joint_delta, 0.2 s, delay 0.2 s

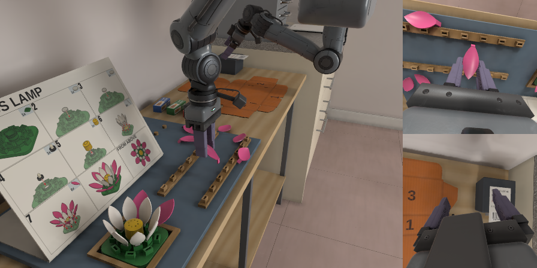R joints -5 3 -1 123 30 -80 -51, 494 -309 133, 60 -11 -79, 27 -90 33, 94. L joints 23 106 -66 132 -50 -13 117, 193 460 86, -4 -1 -100, -3 100 -1, 31. Torso joints 435. Base. Camera -158 1121 512, 43 -78 -46, -88 -48 0

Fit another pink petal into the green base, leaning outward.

R501500500500500500500500 L505518530376499602340498 B500500500
